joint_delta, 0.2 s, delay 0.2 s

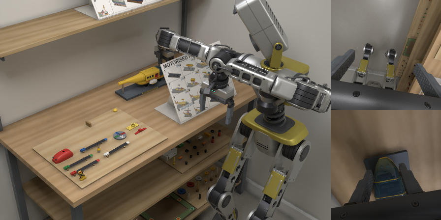R joints 111 71 93 68 74 71 48, -62 -713 74, -1 -1 -100, 7 100 -1, 48. L joints 119 13 -90 85 117 -98 74, 402 5 322, 0 0 -100, 0 -100 0, 110. Torso joints 385. Base. Camera 1505 817 1200, -61 -59 -54, -70 71 2

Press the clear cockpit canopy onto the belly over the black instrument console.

R501499495501504506498490 L501499500497501498499500 B500500500
